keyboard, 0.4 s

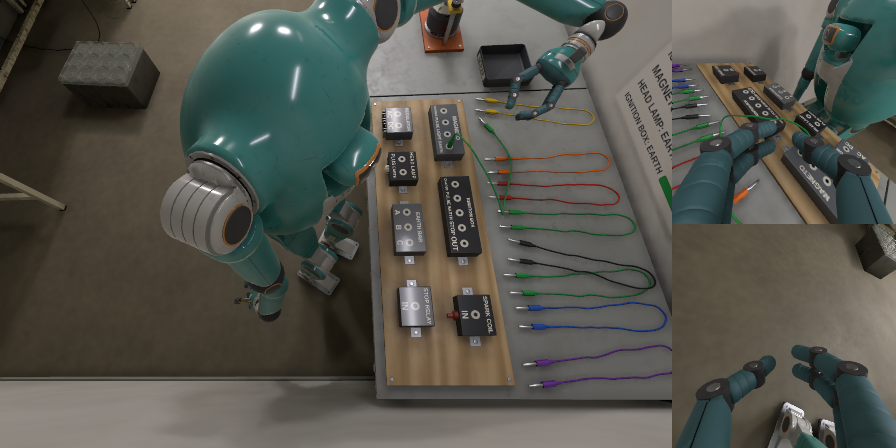R -390 1220 209, -54 74 40, 8 -43 90, 17, tips 0 -18 145, 12 16 146, -12 16 146. L 384 607 510, -69 42 -59, -71 -23 67, 17, tips 0 17 146, 12 -16 147, -12 -17 147. Base. Camera 1580, -5 93 36, 100 5 0

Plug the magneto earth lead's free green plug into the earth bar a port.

L> d12 f17 w33 i23 q11 l4 x1
